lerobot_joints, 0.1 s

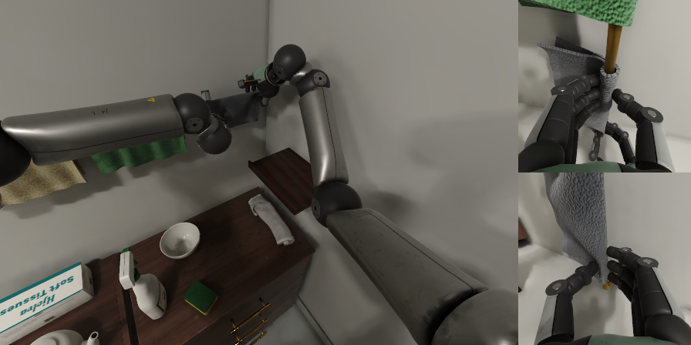R joints 63 -4 2 70 -42 -75 26, 847 -100 531, 78 25 -57, 53 24 82, 12, tips 0 -19 145, 23 12 148, 0 11 148, -23 10 147. L joints 100 20 -98 93 -54 -69 -27, 773 56 519, 98 11 -16, 15 7 99, 14, tips 0 19 145, 23 -12 148, 0 -13 147, -23 -10 148. Torso joints 875. Base. Head -8 42. Camera 139 -12 808, 73 -10 -67, -14 -99 0
{"right_j1.pos": 62.6, "right_j2.pos": -4.2, "right_j3.pos": 1.9, "right_j4.pos": 69.9, "right_j5.pos": -42.3, "right_j6.pos": -75.1, "right_j7.pos": 25.9, "right_grip.pos": 10, "right_thumb_x.pos": 0.0, "right_thumb_y.pos": -18.5, "right_thumb_z.pos": 144.5, "right_index_x.pos": 23.0, "right_index_y.pos": 11.5, "right_index_z.pos": 147.6, "right_middle_x.pos": 0.0, "right_middle_y.pos": 11.2, "right_middle_z.pos": 147.8, "right_ring_x.pos": -23.0, "right_ring_y.pos": 10.0, "right_ring_z.pos": 147.5, "left_j1.pos": 99.9, "left_j2.pos": 19.5, "left_j3.pos": -98.1, "left_j4.pos": 93.0, "left_j5.pos": -54.3, "left_j6.pos": -69.4, "left_j7.pos": -27.5, "left_grip.pos": 11, "left_thumb_x.pos": 0.0, "left_thumb_y.pos": 19.2, "left_thumb_z.pos": 145.3, "left_index_x.pos": 23.0, "left_index_y.pos": -11.7, "left_index_z.pos": 147.8, "left_middle_x.pos": 0.0, "left_middle_y.pos": -12.9, "left_middle_z.pos": 147.3, "left_ring_x.pos": -23.0, "left_ring_y.pos": -10.1, "left_ring_z.pos": 148.0, "t1.pos": 874.8, "forward.pos": 0.0, "left.pos": 0.0, "turn_left.pos": 0.0, "pan.pos": -8.0, "tilt.pos": 41.9}

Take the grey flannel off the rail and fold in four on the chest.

{"right_j1.pos": 62.5, "right_j2.pos": -4.3, "right_j3.pos": 2.1, "right_j4.pos": 69.7, "right_j5.pos": -42.5, "right_j6.pos": -75.2, "right_j7.pos": 25.9, "right_grip.pos": 0, "right_thumb_x.pos": 0.0, "right_thumb_y.pos": -8.4, "right_thumb_z.pos": 141.2, "right_index_x.pos": 23.0, "right_index_y.pos": 3.8, "right_index_z.pos": 144.6, "right_middle_x.pos": 0.0, "right_middle_y.pos": 2.2, "right_middle_z.pos": 144.4, "right_ring_x.pos": -23.0, "right_ring_y.pos": 2.8, "right_ring_z.pos": 144.8, "left_j1.pos": 99.6, "left_j2.pos": 19.4, "left_j3.pos": -97.3, "left_j4.pos": 93.0, "left_j5.pos": -55.1, "left_j6.pos": -69.9, "left_j7.pos": -27.2, "left_grip.pos": 0, "left_thumb_x.pos": 0.0, "left_thumb_y.pos": 7.4, "left_thumb_z.pos": 141.0, "left_index_x.pos": 23.0, "left_index_y.pos": -2.6, "left_index_z.pos": 144.0, "left_middle_x.pos": 0.0, "left_middle_y.pos": -5.7, "left_middle_z.pos": 144.0, "left_ring_x.pos": -23.0, "left_ring_y.pos": 0.0, "left_ring_z.pos": 144.1, "t1.pos": 874.8, "forward.pos": 0.0, "left.pos": -0.1, "turn_left.pos": 0.0, "pan.pos": -8.0, "tilt.pos": 41.9}
